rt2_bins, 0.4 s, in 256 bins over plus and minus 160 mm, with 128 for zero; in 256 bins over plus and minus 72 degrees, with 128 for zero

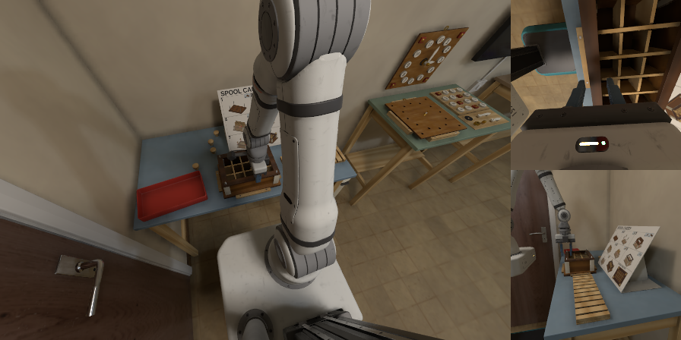R 387 22 102, 0 -1 -100, 100 0 0, 40. Base. Camera -6 132 738, 54 -15 -83, -26 -97 0

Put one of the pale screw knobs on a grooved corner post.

0 147 140 145 128 128 120 148 128 128 128
